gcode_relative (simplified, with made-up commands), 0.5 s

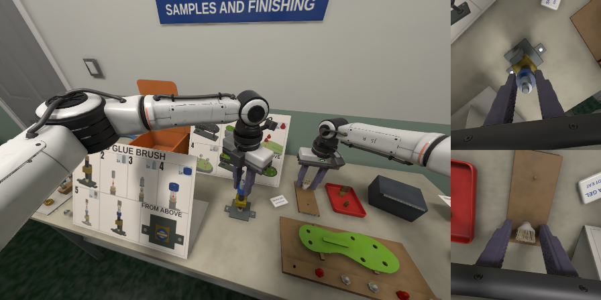R 601 -263 32, 0 0 -100, 10 100 0, 46. L 468 -3 135, 0 0 -100, -60 -80 0, 30. Base. Camera 157 11 511, 80 10 -60, 13 -99 0

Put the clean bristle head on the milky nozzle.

T1 G91 G1 X0.0 Y0.0 Z0.0 A0.0 B0.0 C0.0 S0.2
T2 G91 G1 X0.3 Y0.8 Z0.0 A-0.2 B0.2 C0.1 S43.9
